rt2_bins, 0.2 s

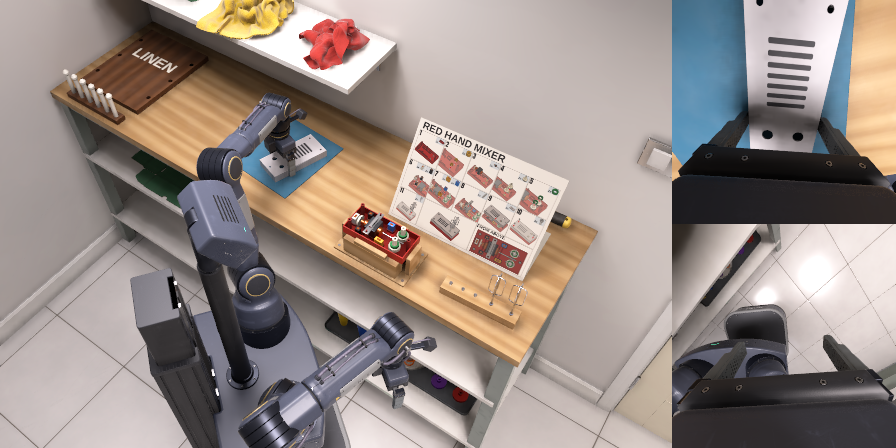R 295 -241 67, 0 0 -100, -1 -100 0, 110. L 242 553 26, 0 0 -100, 30 -95 0, 99. Base. Camera 17 -838 1484, 17 60 -79, 95 -30 -2

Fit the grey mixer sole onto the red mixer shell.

0 128 128 128 128 128 128 0 128 128 128 128 128 128 60 128 128 128
